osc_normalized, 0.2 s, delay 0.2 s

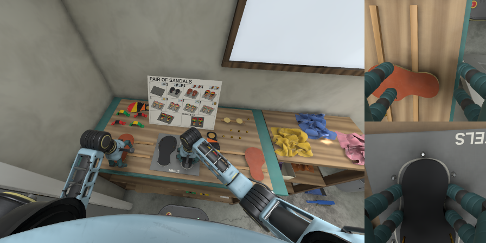R 393 10 885, 1 2 -100, 5 100 2, 47, tips 19 -32 130, 19 31 131, -19 33 131, -19 -35 131. L 343 316 961, 17 0 -98, -98 0 -17, 74, tips 19 45 131, 19 -45 131, -19 -45 131, -19 45 131. Base. Head 6 53. Camera 126 10 1566, 60 7 -80, 11 -99 0

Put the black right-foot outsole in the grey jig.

[0.000, 0.000, 0.000, 0.000, 0.000, 0.000, -0.37, 0.000, -0.071, 0.000, 0.000, 0.083, 0.001, 0.000, 0.069, 0.001, 0.000, -0.066, 0.000, 0.000, 0.000, 0.000, 0.000, 0.000, 0.000, -0.33, 0.000, 0.000, 0.000, 0.000, 0.000, 0.000, 0.000, 0.000, 0.000, 0.000, 0.000, 0.000, 0.000, 0.000, 0.000, 0.000, 0.000]
